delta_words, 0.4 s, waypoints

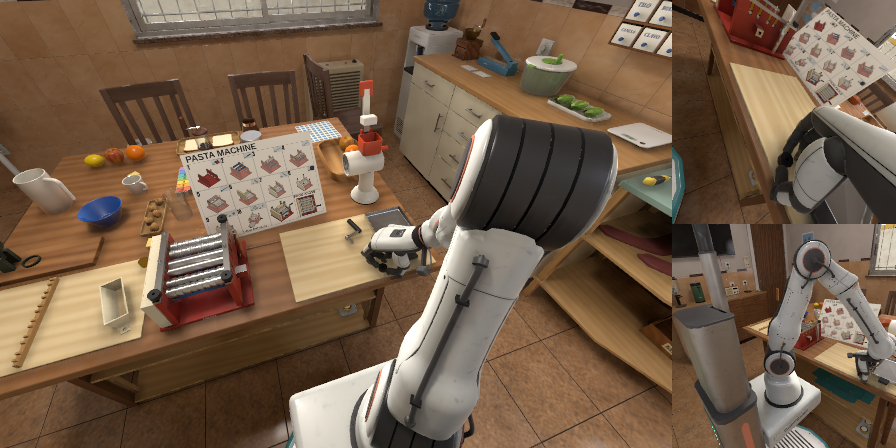R 147 719 497, 0 100 1, -84 -1 55, 10, tips 24 44 155, 25 89 157, 9 62 105, -14 57 94, -30 55 85. Base. Head -18 46. Camera 725, 0 72 70, 100 0 0

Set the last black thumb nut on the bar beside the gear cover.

R down 1 tipaway 0 close 10t501507496i501492497m500500494r500500496l501501495 B500500500 E501500
